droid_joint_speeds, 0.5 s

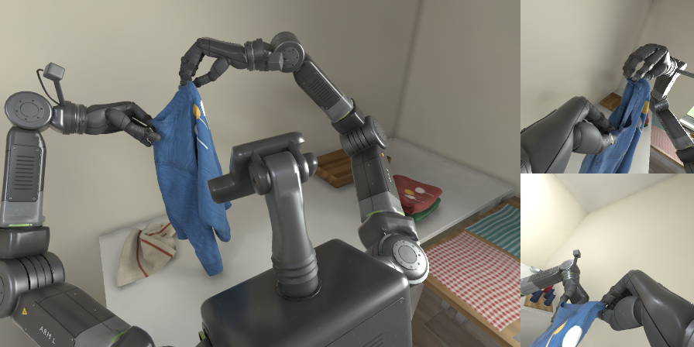R joints 131 32 -55 87 104 -50 10, 499 11 526, 32 70 -64, 30 57 77, 0, tips 14 36 125, 21 51 126, 3 51 128, -13 47 121, -28 49 110. L joints 113 34 -37 75 123 -88 38, 490 101 429, -50 -67 -55, -75 66 -12, 0, tips 15 -39 125, 21 -53 126, 5 -53 127, -12 -47 122, -28 -49 110. Torso joints 115. Base. Camera -148 180 675, 76 -39 -51, -48 -88 -5

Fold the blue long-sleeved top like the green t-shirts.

[0.15, 0.12, -0.18, 0.09, -0.17, -0.04, 0.26, 0.99, 0.000, 0.000, 0.000, 0.000, 0.000, 0.000, 0.000, 0.000, 0.000, 0.000, 0.000, 0.000, 0.000, 0.000, 0.000, 0.21, 0.03, -0.10, 0.13, -0.38, 0.08, -0.05, 1.00, 0.000, 0.000, 0.000, 0.000, 0.000, 0.000, 0.000, 0.000, 0.000, 0.000, 0.000, 0.000, 0.000, 0.000, 0.000, -0.001, 0.000, 0.000, 0.000]
